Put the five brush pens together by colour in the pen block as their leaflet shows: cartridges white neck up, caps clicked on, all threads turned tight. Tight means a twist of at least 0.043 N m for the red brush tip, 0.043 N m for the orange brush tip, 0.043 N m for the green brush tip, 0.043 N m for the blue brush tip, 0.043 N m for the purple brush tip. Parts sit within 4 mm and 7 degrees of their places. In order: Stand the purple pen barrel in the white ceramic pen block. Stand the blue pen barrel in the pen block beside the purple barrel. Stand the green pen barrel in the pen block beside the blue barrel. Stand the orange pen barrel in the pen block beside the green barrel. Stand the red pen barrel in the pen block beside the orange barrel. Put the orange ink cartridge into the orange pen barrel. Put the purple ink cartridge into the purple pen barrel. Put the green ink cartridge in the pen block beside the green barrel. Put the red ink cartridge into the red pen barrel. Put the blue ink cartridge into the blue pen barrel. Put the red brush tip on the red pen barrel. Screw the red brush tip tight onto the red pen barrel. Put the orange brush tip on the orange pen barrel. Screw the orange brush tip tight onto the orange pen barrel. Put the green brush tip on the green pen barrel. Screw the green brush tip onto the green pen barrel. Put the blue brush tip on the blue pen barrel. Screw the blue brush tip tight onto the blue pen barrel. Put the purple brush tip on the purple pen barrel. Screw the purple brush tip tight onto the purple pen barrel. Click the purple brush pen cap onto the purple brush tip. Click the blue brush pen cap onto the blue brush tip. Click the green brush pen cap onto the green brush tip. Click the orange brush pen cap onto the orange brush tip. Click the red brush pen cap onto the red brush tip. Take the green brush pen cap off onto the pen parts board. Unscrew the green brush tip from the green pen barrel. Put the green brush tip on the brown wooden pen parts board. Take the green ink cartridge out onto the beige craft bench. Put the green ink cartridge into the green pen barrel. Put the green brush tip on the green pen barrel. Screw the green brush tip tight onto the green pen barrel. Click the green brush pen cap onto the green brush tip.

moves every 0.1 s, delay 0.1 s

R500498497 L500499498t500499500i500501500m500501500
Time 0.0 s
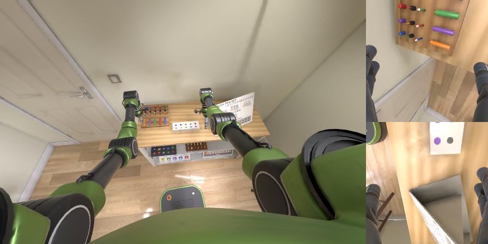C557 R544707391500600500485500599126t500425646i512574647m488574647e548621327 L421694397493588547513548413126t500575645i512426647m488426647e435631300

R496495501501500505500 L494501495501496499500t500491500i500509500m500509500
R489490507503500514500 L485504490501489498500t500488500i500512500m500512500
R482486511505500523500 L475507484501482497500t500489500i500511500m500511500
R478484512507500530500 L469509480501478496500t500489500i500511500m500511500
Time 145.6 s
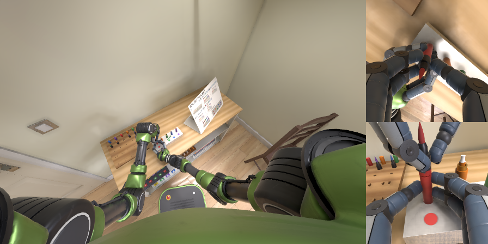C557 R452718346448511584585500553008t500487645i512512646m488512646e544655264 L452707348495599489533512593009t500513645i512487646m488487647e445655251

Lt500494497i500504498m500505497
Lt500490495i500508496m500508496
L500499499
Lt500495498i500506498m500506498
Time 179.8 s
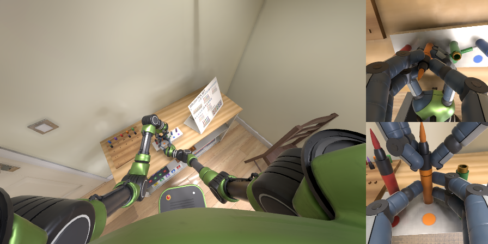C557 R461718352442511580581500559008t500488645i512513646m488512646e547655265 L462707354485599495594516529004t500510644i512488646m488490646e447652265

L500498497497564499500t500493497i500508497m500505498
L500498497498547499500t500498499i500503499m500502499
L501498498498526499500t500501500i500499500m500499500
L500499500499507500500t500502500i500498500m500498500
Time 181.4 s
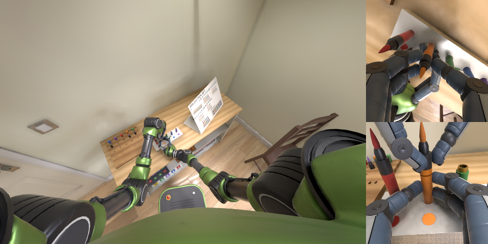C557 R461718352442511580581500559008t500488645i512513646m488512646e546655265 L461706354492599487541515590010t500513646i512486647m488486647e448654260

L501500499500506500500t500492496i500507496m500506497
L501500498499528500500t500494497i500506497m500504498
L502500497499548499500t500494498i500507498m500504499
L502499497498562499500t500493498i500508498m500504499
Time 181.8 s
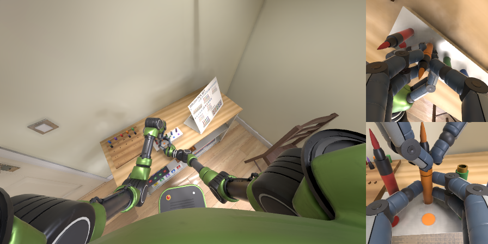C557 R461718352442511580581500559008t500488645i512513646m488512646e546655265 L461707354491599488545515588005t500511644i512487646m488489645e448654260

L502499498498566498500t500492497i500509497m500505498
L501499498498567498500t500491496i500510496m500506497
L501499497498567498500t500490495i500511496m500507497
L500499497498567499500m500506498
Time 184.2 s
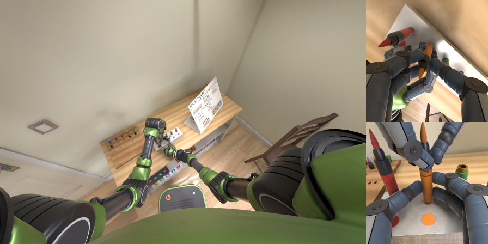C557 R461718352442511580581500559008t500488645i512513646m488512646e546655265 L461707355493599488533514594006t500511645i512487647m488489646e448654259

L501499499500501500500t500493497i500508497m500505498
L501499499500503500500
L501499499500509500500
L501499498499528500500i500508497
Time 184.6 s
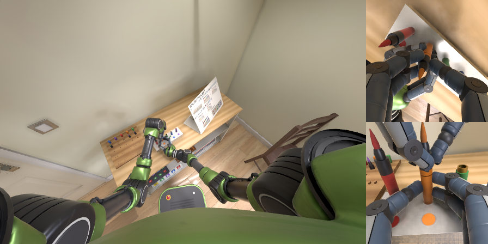C557 R461718352442511580581500559008t500488645i512513646m488512646e546655265 L461707355493599488533514593005t500511644i512488647m488489646e448654259

L502499498498548499500
L502499498498562499500
L502499498498566498500t500492497i500509497m500505498
L502499498498567498500t500491496i500510496m500506498
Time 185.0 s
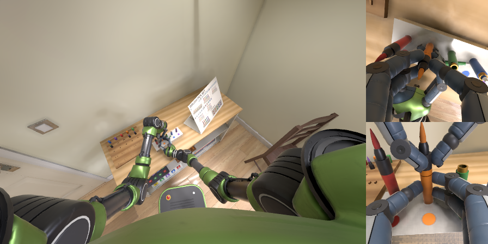C557 R461718352442511580581500559008t500487645i512512646m488512646e546655265 L462707354487599490574516566005t500510644i512488647m488489646e447653262

L501499497498567498500t500490496i500511496m500507498
L500499497498567499500m500507497
L500499497497564499500t500493497i500508497m500505498
L500499497498546499500t500498499i500503499m500502499
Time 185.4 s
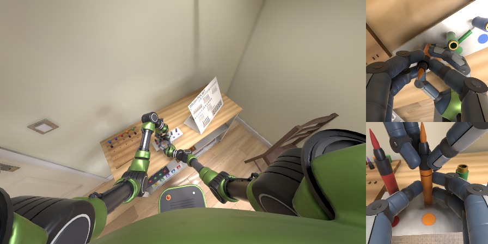C557 R461718352442511580581500559008t500488645i512513646m488512646e547655265 L462707353485599501598515488004t500510644i512488646m488490646e447651269

L500498498498526499500t500501500i500499500m500499500
L500498500499508500500t500502500i500498500m500498500
L499499501500494501500t500503500i500497500m500497500
L499499501501472501500t500504500i500496500m500496500
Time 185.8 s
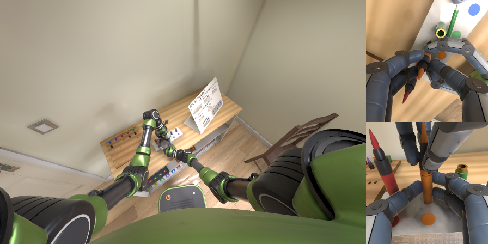C557 R461718352442511580581500559008t500488645i512513646m488512646e546655265 L462707353488599505585513448007t500512644i512486647m488488646e447649273

L499499501501452501500t500506501i500495500m500494500
L500499500502439501500t500505501i500497500m500494500
L500499500502434501500t500504501m500497501
L500500500503433501500
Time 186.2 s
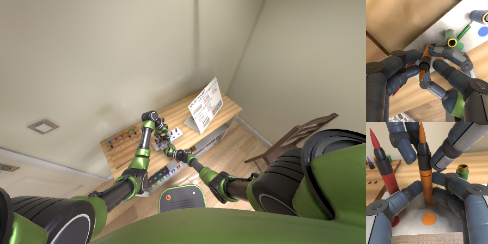C557 R461718352442511580581500559008t500488645i512513646m488512646e547655265 L461707354485599499599515495018t500517645i512482647m488482646e447651269

L500500500503433501500t500496500i500505500m500503500
L500500500503433501500i500506500m500505500
L500499501503437501500t500495500i500506500m500505500
L500499501503454501500t500495500i500505500m500505500
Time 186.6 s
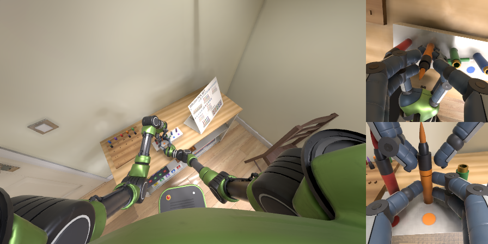C557 R461718352442511580581500559008t500488645i512513646m488512646e547655265 L461707354488599490576516563017t500517645i512484647m488482647e447653262

L501499502503474501500m500505500
L501500500501492501500t500497498i500504498m500503498
L501500499500506500500t500494497i500507497m500505498
L501500498499528500500t500496497i500506497m500503498
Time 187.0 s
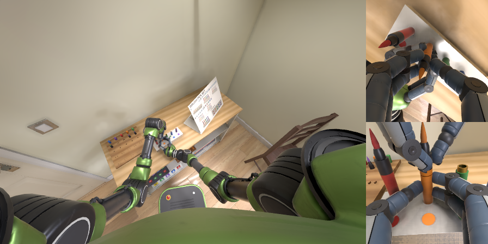C557 R461718352442511580581500559008t500488645i512513646m488512646e546655265 L461707355493599488534514593007t500512645i512488647m488488647e448654260

L502499498499548499500t500495497i500506497m500503498
L502499498498561499500t500495498
L502499498498566498500t500493497i500507497m500504498
L502499498498567498500t500492497i500508497m500505499
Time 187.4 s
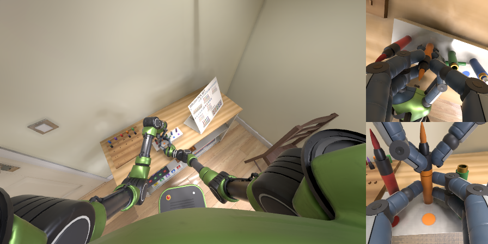C557 R461718352442511580581500559008t500488645i512513646m488512646e547655265 L462707354487599491574516566005t500511644i512489646m488489645e447653262

L502499497498567498500t500491496i500509496m500506498
L501498497498567499500t500492497
L500498497497564499500t500494497i500507497m500505498
L500498498497547499500t500498499i500502499m500501499
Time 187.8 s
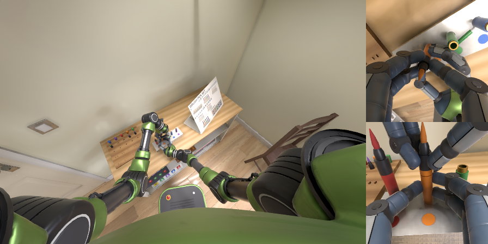C557 R461718352442511580581500559008t500488645i512513646m488512646e547655265 L462707353485599501598515488004t500510644i512489646m488489645e447651269

L500498499498526499500t500501500i500499500m500499500
L500498500499508500500t500502500i500498500m500498500
L499498500500494500500t500503500i500497500m500497500
L499499500501472501500t500504500i500496500m500496500
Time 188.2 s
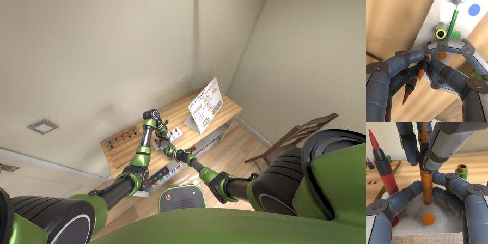C557 R461718352442511580581500559008t500488645i512513646m488512646e546655264 L462707353487599505584513448007t500512644i512487646m488487646e447649273

L499499501502451501500i500497500
L500500500502438501500m500498500
L500499500502434501500t500502500i500498500
L500500500502433501500t500503501m500498501
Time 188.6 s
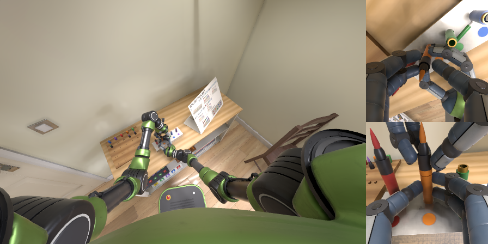C557 R461718352442511580581500559008t500488645i512513646m488512646e547655265 L462707354485599500598515485014t500515644i512484646m488484646e447651269

L500499501503433501500t500499501i500504500m500502501
L499499501503433501500t500498501m500503500
L499499501503437501500t500497501m500504500
L501500501503454501500t500496500i500504500m500505500
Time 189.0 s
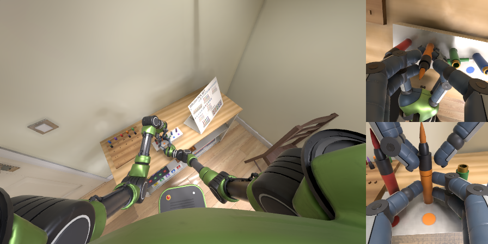C557 R461718352442511580581500559008t500488645i512513646m488512646e546655265 L461707354489599489569516571014t500516645i512485646m488484646e447653262

L501500501502475501500t500496500i500504500
L501500500501493501500t500499500i500501500m500501500
L501500499500506500500t500496498i500504498m500503498
L502500498499527500500t500493496i500506497m500505497
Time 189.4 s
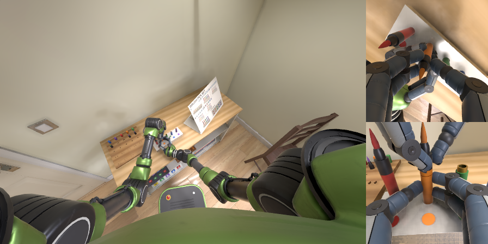C557 R461718352442511580581500559008t500488645i512513646m488512646e546655265 L461707355493599487534514593008t500512645i512487647m488488647e448654260

L502500498499548499500
L502499498498562499500t500494498i500507498m500505499
L502499498498566498500t500493498i500508498m500505499
L502499497498567498500t500492497i500508497m500506498
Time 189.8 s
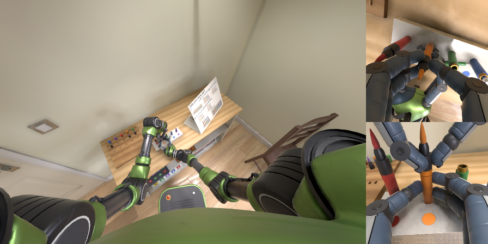C557 R461718352442511580581500559008t500488645i512513646m488512646e546655265 L462707354488599490567515573005t500510644i512488646m488489645e447653262

L501499497498567498500t500491496i500509496m500507497
L500499497498567498500
L500498497497564499500t500493497i500507497m500506498
L500498497498546499500t500498499i500502499m500502499
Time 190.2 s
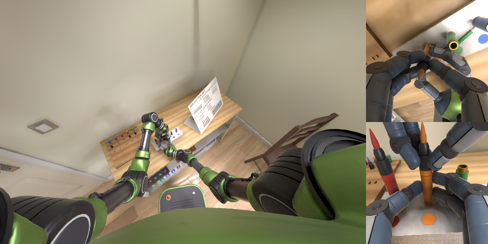C557 R461718352442511580581500559008t500488645i512513646m488512646e546655265 L462707354485599501598515488003t500510644i512489646m488490646e447651269

L501498498498526499500t500501500i500499500m500499500
L500498500499508500500t500502500i500498500m500498500
L499499501500494501500t500503500i500497500m500497500
L499499501501472501500t500504500i500496500m500496500
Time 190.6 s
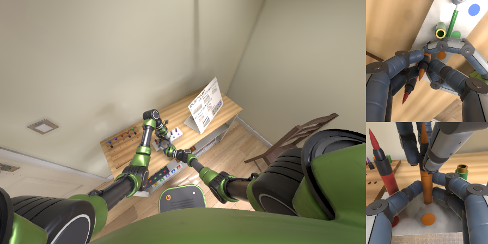C557 R461718352442511580581500559008t500488645i512513646m488512646e546655264 L462707353488599505585513448007t500512644i512487646m488488646e447649273

L499499501501452501500t500506501i500495500m500494500
L500499500502439501500t500505501m500494500
L500499500502434501500t500504501m500497500
L500500500503433501500
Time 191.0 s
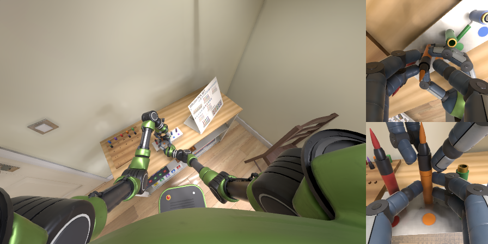C557 R461718352442511580581500559008t500488645i512513646m488512646e547655265 L461707354485599500598515485016t500517645i512483646m488483646e447651269

L500500500503433501500t500497500i500504500m500503500
Ri500481491 L499500500503433501500t500496500
L499499501503437501500t500496500i500504500m500504500
L500499501503454501500t500496500i500505500m500504500
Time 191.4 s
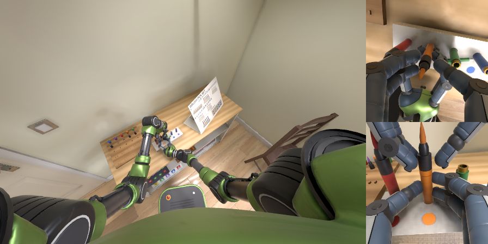C557 R461718352442511580581500559008t500488645i512513646m488512646e546655265 L461707354489599489569516571016t500517645i512484646m488483646e447653262

L501499502502474501500t500496500
L501500500501489501500i500504500m500504500
Li500499500m500504500
L501499499i500502499m500501500
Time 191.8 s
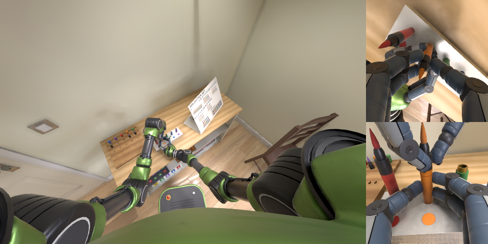C557 R461718352442511580581500559008t500488645i512513646m488512646e546655265 L461707355493599487533514593008t500512645i512487647m488486646e448654260

Lt500495498i500505498m500501499
Lt500494497i500507497m500503498
Li500506498
L500500499500503500500t500494498i500507498m500504499
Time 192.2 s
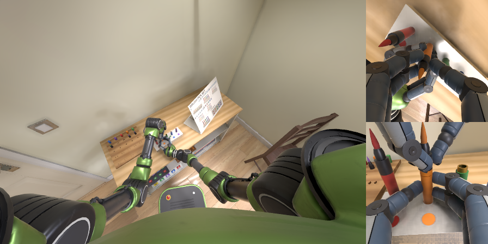C557 R461718352442511580581500559008t500488645i512513646m488512646e546655265 L461707355493599487532514594006t500511645i512488646m488487646e448654260

L501499499500509500500t500494498m500504499
L501499498499528499500i500507497
L502499498498548499500t500493497i500508497m500505498
L502500497498562499500
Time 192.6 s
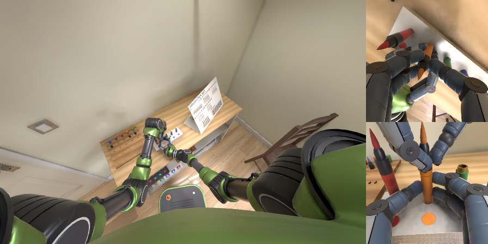C557 R461718352442511580581500559008t500488645i512513646m488512646e546655265 L461707355491599488544515588005t500510645i512488647m488488646e448654260

L502499498498566498500t500492497i500509497m500506498
L501499498498567498500t500491496
L501499497498567498500t500490495i500510496m500507497
L500499497498567498500
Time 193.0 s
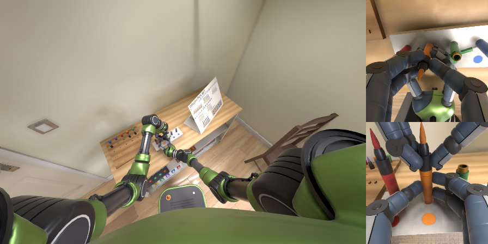C557 R461718352442511580581500559008t500488645i512513646m488512646e547655265 L462707354485599495594516529004t500510644i512489646m488489646e447652265

L500499497498564498500t500493497i500508497m500506498
L500499498498546499500t500498499i500503499m500502499
L501499499498526500500t500501500i500499500m500499500
L500498500499508500500t500502500i500498500m500498500
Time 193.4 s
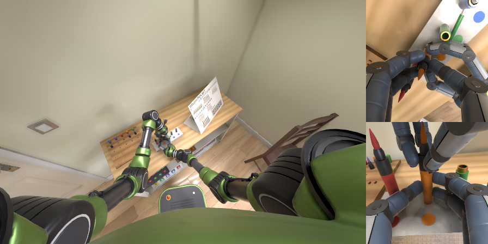C557 R461718352442511580581500559008t500488645i512513646m488512646e546655265 L462707353487599504591514460004t500510644i512489646m488489645e447650272

L499498500500494501500t500503500i500497500m500497500
L498499501501472501500t500504500i500496500m500496500
L499499501502452501500t500506501i500495500m500494501
L500500501502438501500t500506501m500495501
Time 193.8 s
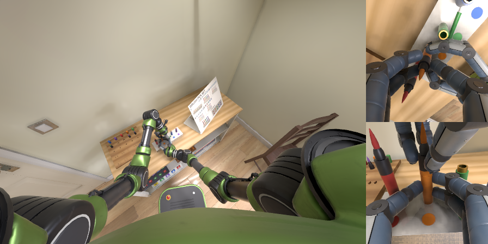C557 R461718352442511580581500559008t500488645i512513646m488512646e546655265 L462707353486599503590514459011t500514644i512485647m488485646e447650272

L500499500502434501500m500498501
L500499500503433501500
L500499500503433501500t500496500i500504500m500504500
L500500500503433501500i500505500m500506500
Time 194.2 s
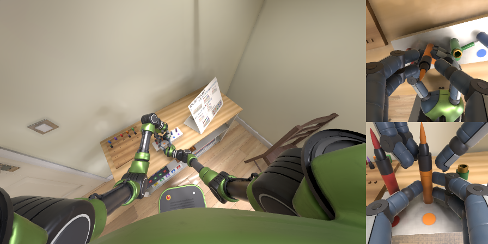C557 R461718352442511580581500559008t500488645i512513646m488512646e547655265 L461707354485599495595516526020t500519645i512481647m488481647e447652265

L500499501503437501500t500496500i500505500
L501500501503454501500t500496500i500505500m500506500
L501499502502474501500t500499500i500501500m500502500
L501500500501492501500t500495498i500504498m500504498
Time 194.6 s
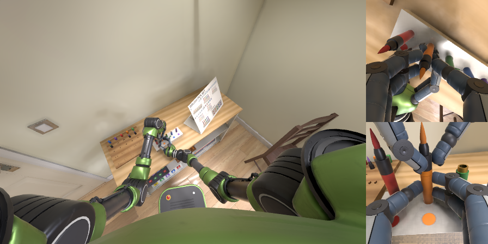C557 R461718352442511580581500559008t500488645i512513646m488512646e546655265 L461707354492599487541515590010t500514645i512486647m488487647e448654260

L501500500500506500500t500492496i500507497m500507497
L501500498499528500500t500495498i500505498m500504498
L502499497499548499500t500495498i500506498m500504498
L502499497498562499500
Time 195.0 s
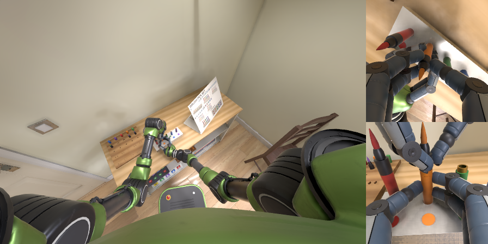C557 R461718352442511580581500559008t500488645i512513646m488512646e546655265 L461707355491599488544515588005t500511644i512488646m488490646e448653260

L502499498498566498500t500494497i500507497m500505498
L502499498498567498500t500492497i500508497
L501499498498567498500t500491497i500509497m500506498
L500499497498567498500t500492497
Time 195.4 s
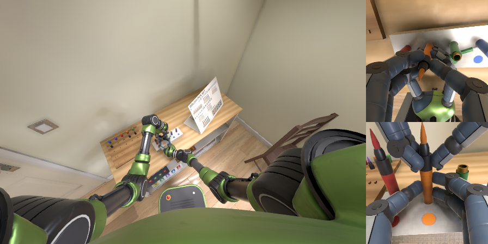C557 R461718352442511580581500559008t500488645i512513646m488512646e547655265 L462707354485599495594516529004t500511644i512488646m488490645e447652265

L500498497497564499500t500494497i500507497m500505498
L500499497498547499500t500498499i500502499m500502499
L501499499498526499500t500501500i500499500m500499500
L500498500499507500500t500502500i500498500m500498500
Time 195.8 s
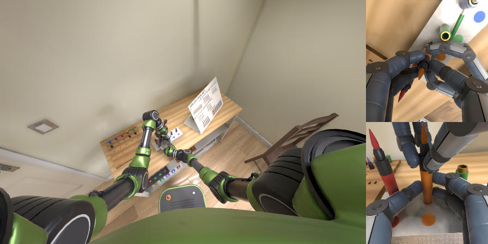C557 R461718352442511581581500559008t500488645i512513646m488512646e547655265 L462707353487599504588514455004t500510644i512488646m488490646e447650272

L499498501500494501500t500504500i500497500m500497500
L499499501501473501500t500504500i500497500m500496500
L499499501502452501500i500497500
L500499500502438501500
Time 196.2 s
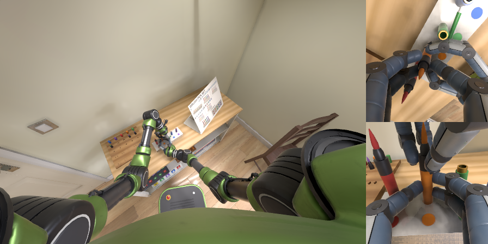C557 R461718352442511580581500559008t500488645i512513646m488512646e546655265 L462707354486599504590514458011t500514644i512485646m488486646e447650272

L500499500502434501500
L500500500502433501500t500502501m500498500
L500500500503433501500t500499502i500504500m500503501
L499499501503433501500i500505500
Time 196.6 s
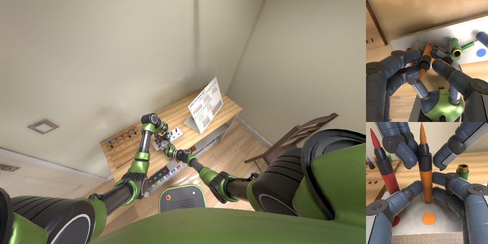C557 R461718352442511580581500559008t500488645i512513646m488512646e547655265 L461707354486599493592516536015t500516644i512483646m488484646e447652265

L499499501503436501500t500497500i500505500m500504500
L500499501503454501500t500496500i500505500m500504500
L501500501502474501500t500496499i500502499m500503499
L501500500501493501500t500492497i500505498m500506498
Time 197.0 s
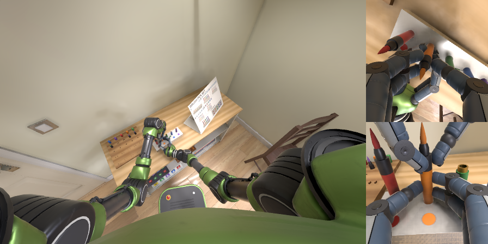C557 R461718352442511580581500559008t500488645i512513646m488512646e546655265 L461707354492599487541515590009t500514645i512488647m488488647e448654260

L501500500500506500500t500490495i500507496m500508496
L502500498499527500500i500508497
L502499497499548499500t500493498m500507498
Rt500523488i500482492 L502499497498562499500t500494498i500506498m500506498
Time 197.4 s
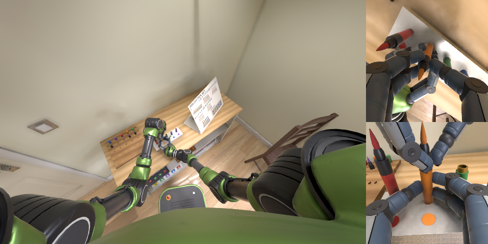C557 R461718352442511580581500559008t500488645i512513646m488512646e546655265 L461707355491599488544515588004t500510644i512488646m488490646e448653260

L502499498498566498500t500493497i500507498
L502499498498567498500t500491496i500508497m500506497
L501499497498567498500t500490496i500509497m500508497
L500499497498567499500t500490496i500510496
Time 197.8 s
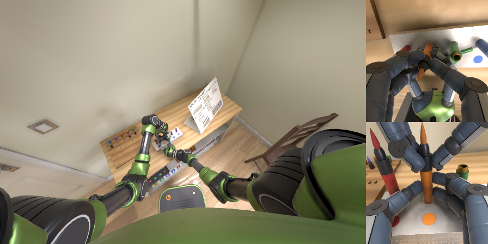C557 R461718352442511580581500559008t500488645i512513646m488512646e547655265 L462707354485599495594516529004t500510644i512488646m488491646e447652265

L500498497498564499500t500493497i500507497m500505498
L500498498498547499500t500498499i500503499m500501500
L501498499498526499500t500501500i500499500m500498500
L500498500499508500500t500503500i500499499m500496500
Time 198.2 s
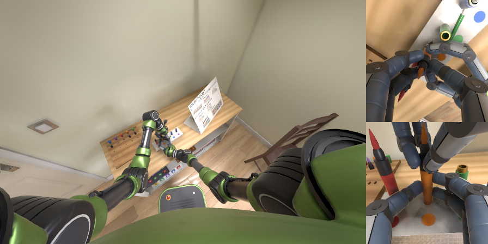C557 R461718352442511581581500559008t500488645i512513646m488512645e547655265 L462707353487599505588514455003t500510644i512486647m488492645e447650272

L499499501500494501500t500504500i500499499m500495500
L499499502501472501500t500505500i500498499m500494500
L499499502502451501500t500506501i500497500m500492501
L500499501502438501500t500505501m500491501
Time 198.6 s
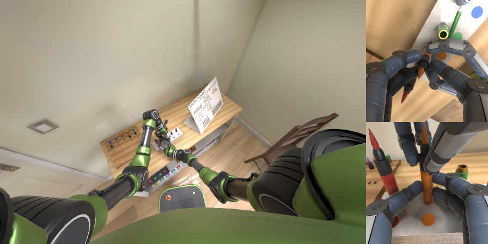C557 R461718352442511581581500559008t500488645i512513646m488512646e547655265 L462707353487599504587514453009t500513644i512484646m488489645e447650272

L500499500502434501500m500495501
L500499500503433501500t500502501m500498501
L500500500503433501500t500499500i500503500m500503500
L500500500503433501500t500497499i500502499m500502499
